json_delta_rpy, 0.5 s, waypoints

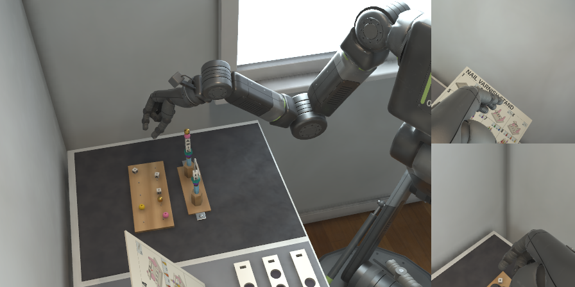R 419 -556 202, 59 -2 -80, -7 -100 -2, 11, tips 15 28 125, 15 65 125, 7 43 74, -10 40 66, -22 39 59. L 510 105 387, -5 -98 -17, -100 5 1, 96, tips 15 12 123, 21 -106 124, 4 -106 125, -13 -107 122, -28 -104 102. Base. Camera 944 234 1088, -48 -51 -71, -73 69 0

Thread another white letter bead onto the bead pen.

{"right": {"position": {"x": 17.3, "y": -67.4, "z": -56.5}, "rotation": {"roll": -1.4, "pitch": -4.8, "yaw": 17.2}, "thumb": {"thumb_x": 0.0, "thumb_y": 0.1, "thumb_z": 0.0}, "index": {"index_x": -0.3, "index_y": -0.5, "index_z": 0.0}, "middle": {"middle_x": 0.0, "middle_y": 0.0, "middle_z": 0.1}, "ring": {"ring_x": -0.1, "ring_y": 0.0, "ring_z": -0.4}, "little": {"little_x": 0.2, "little_y": 0.0, "little_z": 0.1}}, "left": {"position": {"x": 0.1, "y": -0.5, "z": 0.2}, "rotation": {"roll": -0.1, "pitch": 0.0, "yaw": 0.0}}, "base": {"forward": 0.0, "left": 0.2, "turn_left": 0.0}}
